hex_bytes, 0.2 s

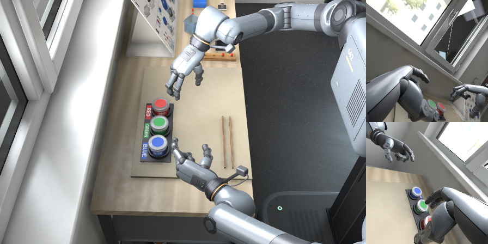R 9 903 915, -1 100 -2, -79 -2 -61, 74, tips 17 2 124, 28 92 125, 6 92 125, -13 40 67. L 16 898 682, -8 19 98, 98 22 4, 46, tips 17 -3 123, 27 -89 125, 6 -44 75, -13 -40 66. Camera 1818, 0 76 65, 100 0 0

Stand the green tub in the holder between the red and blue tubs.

8296D97B981F7FA8033A18008008008008008008008008008008008008008007FE801800800835800800800800800800800800800800800800
